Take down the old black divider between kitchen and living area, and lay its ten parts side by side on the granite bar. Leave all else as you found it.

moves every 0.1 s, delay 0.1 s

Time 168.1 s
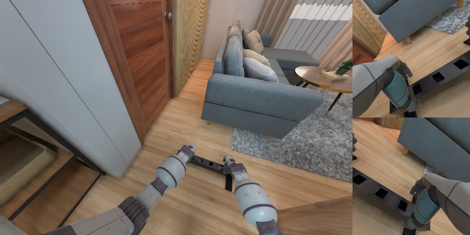C546 R597743344500600500536500593074t522511653i530605655m506605655e587643213 L532743369500600500464500407074t521489653i530395655m506395654e456648260 E520546

R498531499t500501500i500500499m500499500 L497531500
R499529500i500500499 L499530500
R501525500i500502500 L500526500
R499520500t500501500i500497501m500498500 L501520499t500498500i500502500m500502500
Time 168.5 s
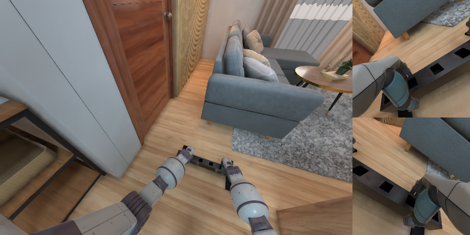C546 R596755344500600500536500593071t521513653i530604654m506604655e582643220 L531755369500600500464500407073t522488653i530396655m506395654e460646264 E520546

R500512499t500505500i500494501m500495500 L500511500t500495500i500505500m500505500
Ri500495500m500495500 Lt500495500
Rt500505500i500495500m500495500 Lt500495500i500505500m500505500
Rt500504500i500495500m500495500 Lt500496500i500505500m500505500
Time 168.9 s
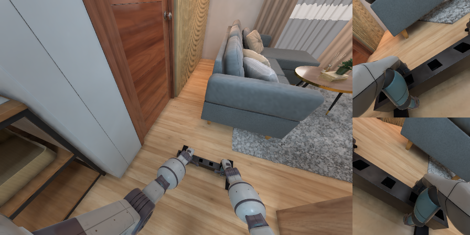C546 R596757344500600500536500593062t522517653i530599655m506600655e581643221 L531758369500600500464500407064t522484653i530400655m506400654e462646266 E520546

Ri500495500m500495500 Lt500496500i500505500m500505500
Rt500503500i500499500m500499500 Lt500496500i500505500m500505500
Rt500504500i500501500 Lt500496500i500499500m500499500
Lt500496500i500499500m500499500
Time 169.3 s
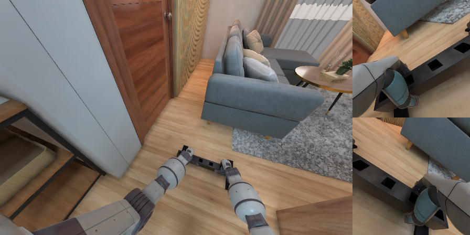C546 R596757344500600500536500593055t522521653i530597655m506597655e581643221 L531758369500600500464500407055t522479653i530404655m506404655e462646266 E520546

Rt500504500 Lt500496500
Rt500504500
Rt500506499i500495499m500497499 Lt500501500
Rt501520496i500485498m500492498 Lt500487498i500510499m500506499
Rt503534491i500476495m500487497 Lt502472494i500520497m500511498
Rt503537488i499474494m500485496 Lt503462489i500526494m500514496
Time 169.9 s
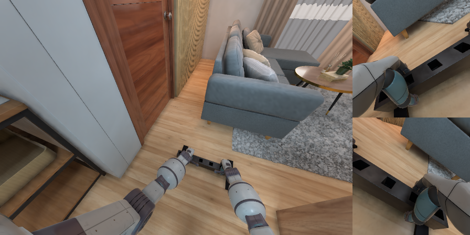C546 R596758344500600500536500593052t522525653i530596655m506597654e581643221 L531758369500600500464500407053t522477653i530403655m506403655e462646265 E520546

Rt503538488i499473494m500485496
Rm500485496 Lt503461488i500527494m500515496
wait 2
R500491501 L500492499
R500482501 L499483499
R500473502501499500500 L500474500
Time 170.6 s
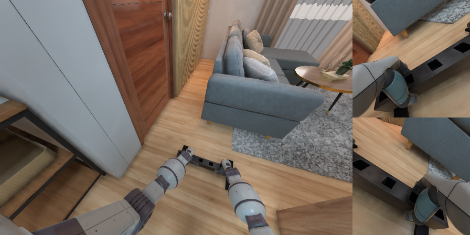C546 R596757343500600499536501593049t522526653i530595655m505596654e581643220 L531757368500600499464499407050t522474653i530405655m506404655e461646265 E520546

R501466503 L501466502
R502456503 L501455501501499499500e483504490
R501452503500499500500 L500453500e473503497
R501447504 L501448501e464500509
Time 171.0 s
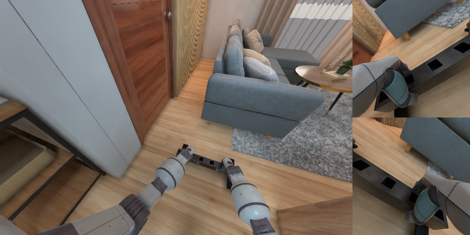C546 R596748343500600499535501594049t522525653i530595655m505596654e584643214 L530747367500600499465499406050t522475653i530405655m506405654e456648259 E520546

R500448502 L500449499500499500500e458496519
R500447503501499500500 L500448499e458493524
R501445505 L500447501e468493519
R501446506500499500500 L500447502500499499500e481496511
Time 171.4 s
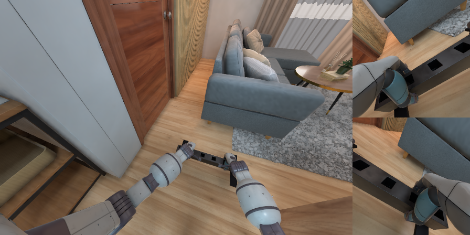C546 R596729344500600500534500594049t521525653i530595655m505596654e591642208 L530729368499600500467500406050t522475653i530405655m505405654e440647265 E520546

R500446507500499500500 L500447503e488497507
R499446508 L499446505e492497508
R499445509501499500500 L499446506500500500500e494496509
R499446511500499500500 L499447507500499500500e496495511
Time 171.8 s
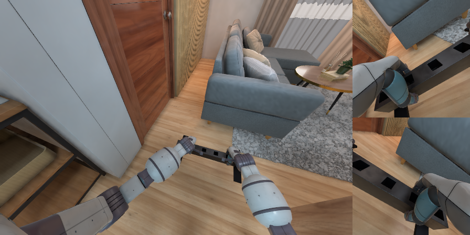C546 R596708346500600500532500595049t521525653i530595655m505596654e598638207 L529707369500600500468500405050t522475653i530405655m505405654e433645268 E520546

R499446512500499500500 L499448508e497495513
R498447514500499501500 L499448510500499500500e499494515
R498446514501499500500 L499448511e500494516
R499446515501499500500 L499447512e501492517
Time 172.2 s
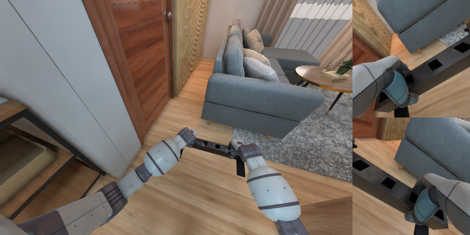C546 R596691350500600499531501595049t521525653i529595655m505596654e601636210 L529691372500600500470500405050t522475653i530405655m505405654e433644272 E520546

R498447515 L498448512500499500500e502492518
R498447516500499500500 L498448512e503491519
R498447516500498500500 L498449512500499500500e504491520
R498446516 L498448512e504490520
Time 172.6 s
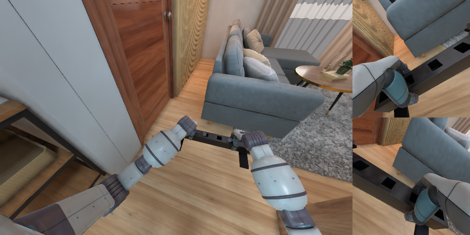C546 R595671357500600499529501596049t521525653i529595655m505596654e605631220 L528670377500600500471500404050t522475653i530405655m505405654e434640281 E520546

R498447515501499500500 L498448511501499500500e505489521
R498448514 L498448511
R498448514501499500500 L498449511
R498448515 L498448512500499500500
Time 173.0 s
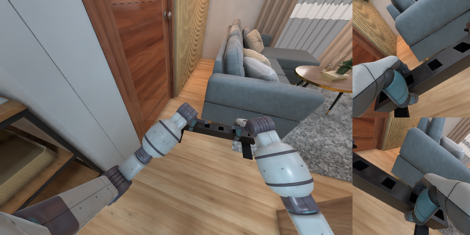C546 R595654362500600500528500596049t521525653i529595655m505596654e607628226 L527654381500600500473500404050t522475653i530405655m505405654e436637287 E520546

R498447515500499500500 L498448512
R498447514500499500500e506482527 L498448511
R498448514501499500500e506481526 L498448511501500500500
R497449513501499500500e504481526 L498449511501499500500
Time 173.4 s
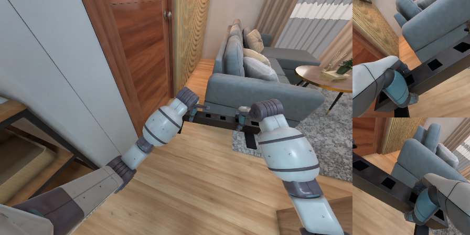C546 R594636368500600499526501597049t521525653i529595655m505596654e608622237 L526636386500600500474500403050t522475653i530405655m505405654e440632295 E520546

R498451513500499500500e503482526 L498452510
R498458510e502485522 L498460507
R498469507e501489515 L499469505500500500500
R498481503e501494507 L499481502
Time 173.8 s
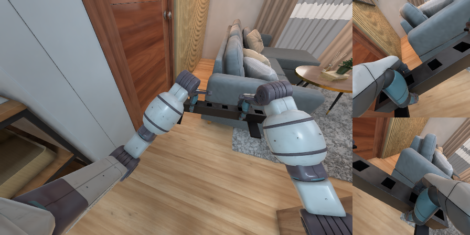C546 R594618374500600499525500597049t521525653i529595655m505596654e610613248 L526618391500600500475500403050t522475653i530405655m505405654e444624305 E520546

R499488500e501497502 L500489500
Re501499500
hold
L500492498
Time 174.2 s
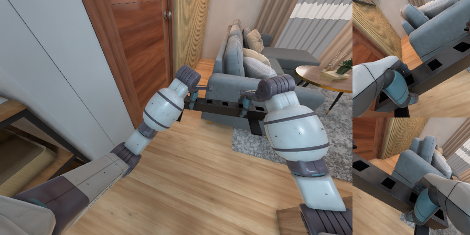C546 R594616375500600499525501597049t521525653i529595655m505596654e610613249 L526616392500600500476500403050t522475653i530405655m505405654e444624306 E520546

R499490499 L500490498
R499487499e498494501 L500487498e502493500
R499482499501500500500e496490500 L500483498e503489498
R499478498e495485500 L500478498e504484497
R499475498e495482500 L500476498e504482496
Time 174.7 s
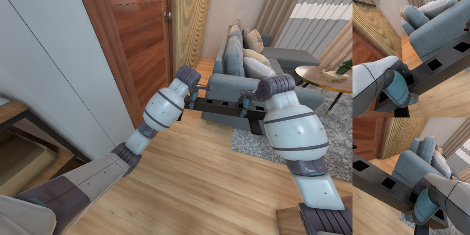C547 R594616375500600499525501597049t521525653i529595655m505596654e609613250 L526616392500600500476500403050t522475653i530405655m505405654e445624306 E520546

R499473499e494478499 L500473498e503478495
R499470499e494475499 L500471498501500499500e503475495
R499467498e495473500 L500468498e504473496
R499464498e495473501 L499466498e505472498
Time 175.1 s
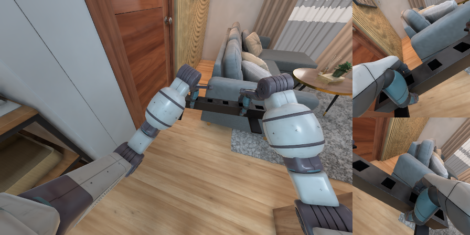C546 R595616379500600500525500597049t521525653i529595655m505596654e608612252 L527617396500600500476500403050t522475653i530405655m505405654e448623307 E520546

R499467499501500500500e495473501 L499467498e504473498
R499469499e496474500 L500469499t502461488i499526494m502514497e503473498
R499472499e496475499 L500472498e503474497
R499471499e496475499 L500472498e502474497
